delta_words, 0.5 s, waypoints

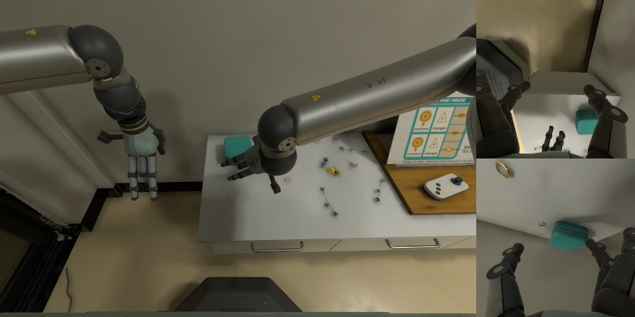R 58 482 404, -7 77 63, -91 22 -36, 103, tips 0 -64 147, 23 101 130, 0 57 149, -23 101 131. L -226 448 347, 0 100 1, 1 -1 100, 88, tips 0 57 146, 23 -102 129, 0 -49 147, -23 -102 129. Base. Head 0 50. Camera 579, 0 77 64, 100 0 0

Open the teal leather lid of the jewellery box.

R left 49 down 15 away 26 tipaway 11 cw 13 tipleft 15 open 11t500497498i500502499m500508498r500502498 L right 0 close 34t500485494i500500500m500522484r500500500 B500500500 E499500
